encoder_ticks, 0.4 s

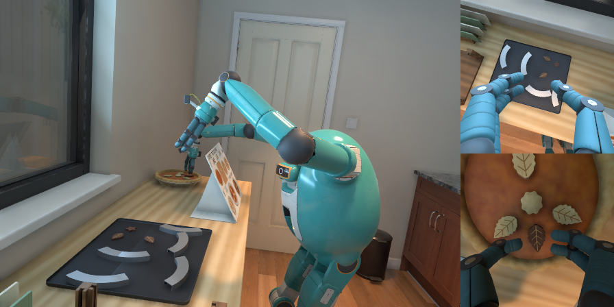R joints 73 82 -68 63 -82 73 -102, 533 -560 61, 14 -1 -99, 16 -99 3, 40, tips 0 -30 130, 12 27 131, -12 27 130. L joints 98 66 -44 96 -105 100 -41, 577 242 345, 54 2 -84, 1 -100 -1, 44, tips 0 31 146, 12 -30 146, -12 -30 146. Torso joints 465. Base. Camera 574 1224 496, -15 -97 -17, -99 13 10
2884,2983,1277,2767,1117,2883,889,40,0,-30,130,12,27,131,-12,27,130,3159,2799,1547,3143,859,3180,1578,44,0,31,146,12,-30,146,-12,-30,146,465,0,0,2048

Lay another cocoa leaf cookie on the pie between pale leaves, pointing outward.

2947,3052,1318,2844,1117,2941,946,41,0,-30,130,12,29,131,-12,28,130,3158,2799,1547,3143,859,3180,1577,44,0,31,146,12,-30,147,-12,-30,147,465,0,0,2048
